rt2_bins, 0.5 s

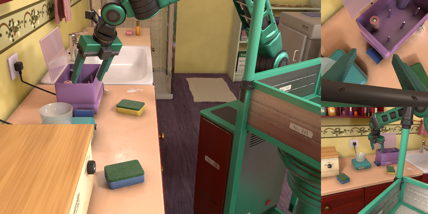R 462 622 162, 46 18 -87, 14 -98 -13, 86. Camera -490 962 530, 75 -50 -43, -55 -83 2

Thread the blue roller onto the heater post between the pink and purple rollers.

0 125 136 110 119 153 63 84
